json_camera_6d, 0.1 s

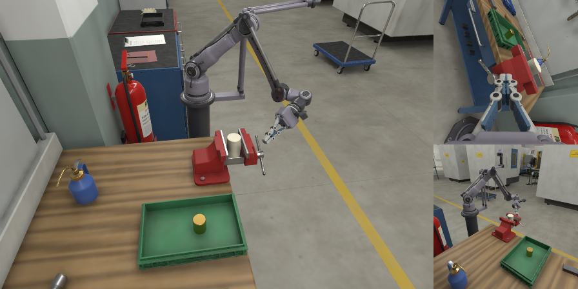R 189 -20 1014, -68 69 -25, -63 -72 -29, 0. Camera 1555, 0 -77 -64
{"arm": {"position": [0.189, -0.020, 1.014], "rotation": [0.381, 0.034, -0.924, -0.629, -0.723, -0.286], "gripper": 0.000}}

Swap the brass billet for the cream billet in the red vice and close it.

{"arm": {"position": [0.174, -0.021, 1.021], "rotation": [0.381, 0.035, -0.924, -0.628, -0.724, -0.286], "gripper": 0.000}}
